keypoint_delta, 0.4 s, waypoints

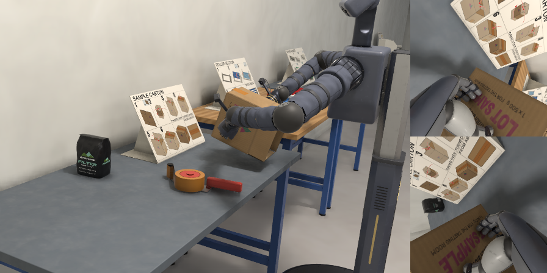R 224 465 2087, -43 0 -90, -58 77 27, 66, tips 15 7 125, 21 88 125, 4 88 125, -12 88 122, -27 87 110. L 145 465 1918, 41 1 91, 59 -77 -26, 62, tips 15 -9 124, 21 -85 126, 4 -86 126, -12 -87 122, -28 -88 109. Base. Camera 1446, 2 27 96, 100 -7 0

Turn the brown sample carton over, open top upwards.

R503509506475500511524499488t501513499i500493500m500496500r500501500l499503499 L506510514486482505520515491t500500499i500500500m500501501r500500500l500500500 B500500500
